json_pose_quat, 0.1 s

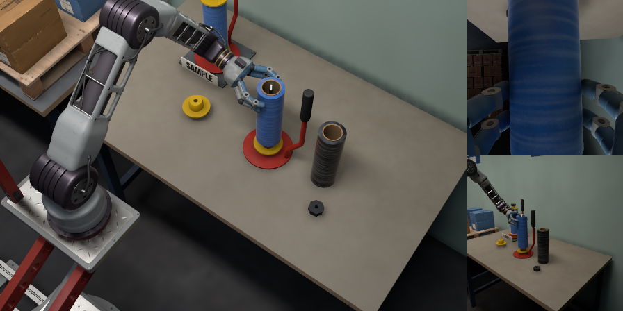R 846 -228 1008, 0 -94 -34, 100 0 1, 69, tips 19 -42 146, 18 43 147, -18 44 146, -18 -43 146. Camera -79 -814 2403, 43 33 -84, 59 -81 -2
{"arm": {"position": [0.846, -0.228, 1.008], "rotation": [0.407, 0.583, 0.576, -0.403], "gripper": 0.069, "thumb": [0.019, -0.042, 0.146], "index": [0.018, 0.043, 0.147], "middle": [-0.018, 0.044, 0.146], "ring": [-0.018, -0.043, 0.146]}}

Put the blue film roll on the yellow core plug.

{"arm": {"position": [0.846, -0.228, 0.995], "rotation": [0.408, 0.582, 0.576, -0.404], "gripper": 0.054, "thumb": [0.018, -0.013, 0.140], "index": [0.018, 0.001, 0.135], "middle": [-0.018, 0.001, 0.135], "ring": [-0.018, -0.001, 0.135]}}
